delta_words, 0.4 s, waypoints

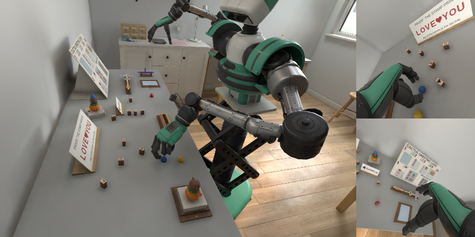R -76 245 1181, -1 100 0, -100 -1 -1, 96, tips 15 -12 123, 21 106 124, 4 106 125, -13 107 122, -28 104 102. L 0 508 555, -1 100 0, 78 1 62, 36, tips 15 -21 124, 24 -73 126, 6 -72 125, -10 -40 66, -21 -39 59. Base. Camera 550, 6 54 84, 99 -10 0

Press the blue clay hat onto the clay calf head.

R right 0 L down 20 tipaway 0 open 1t500500500i500500500m500500500l500500500
